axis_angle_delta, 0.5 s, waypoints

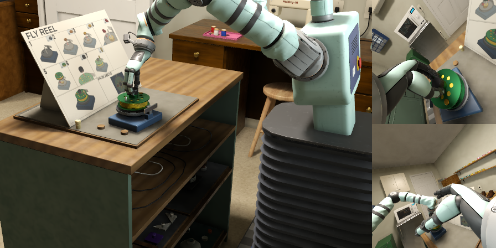R 384 -84 332, -33 93 -14, 85 36 40, 81, tips 13 -10 103, 18 89 104, 3 90 105. L 536 317 117, 0 0 -100, 11 -99 1, 25, tips 13 -21 105, 20 -59 106, 6 -59 105. Camera -154 1488 601, 37 -84 -40, -91 -42 3

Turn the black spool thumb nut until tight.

right position: 0.0 0.0 0.0; rotation: -0.51 -0.83 -0.20 0.1
left position: -0.1 0.0 0.0; rotation: 0.00 0.00 -1.00 39.7; gripper: 0.8; thumb: 0.0 -0.7 -0.2; index: -0.1 0.5 -0.1; middle: 0.0 0.2 0.0
